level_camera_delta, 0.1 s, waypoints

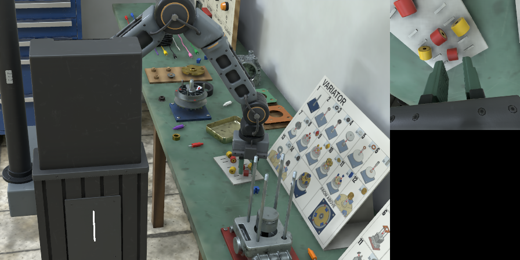R 196 903 1364, -1 100 0, 100 1 -7, 24. Base. Camera 946, 3 50 87, 100 -6 0

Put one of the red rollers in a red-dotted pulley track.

R499513500500499500500 B501500500
